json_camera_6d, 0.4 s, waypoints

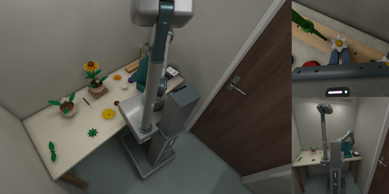R -14 -395 1503, -57 37 73, 28 -75 60, 7. Base. Camera 1019, 8 -60 -79
{"arm": {"position": [-0.014, -0.395, 1.503], "rotation": [-0.772, -0.547, -0.324, 0.281, -0.751, 0.598], "gripper": 0.007}, "base": [0.000, 0.000, 0.000]}

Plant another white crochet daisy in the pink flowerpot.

{"arm": {"position": [-0.010, -0.425, 1.463], "rotation": [-0.773, -0.547, -0.322, 0.284, -0.752, 0.595], "gripper": 0.004}, "base": [0.000, 0.000, 0.000]}
